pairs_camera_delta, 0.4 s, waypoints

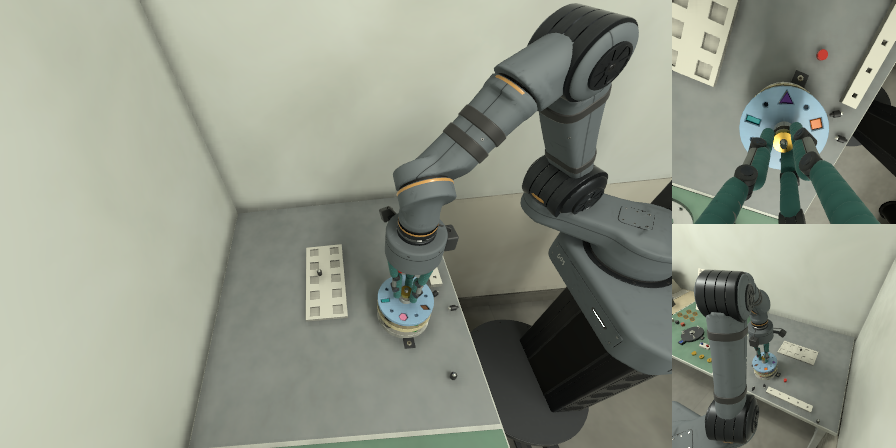R 149 142 669, 8 66 75, 36 -72 60, 23. Base. Camera 711, -9 -66 -74

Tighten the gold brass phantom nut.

position x=+0 y=+0 z=-1 rotation rx=+4.4 ry=+33.1 rz=+37.2 grip=-10 | base forward=+0 left=+0 turn_left=+0.0
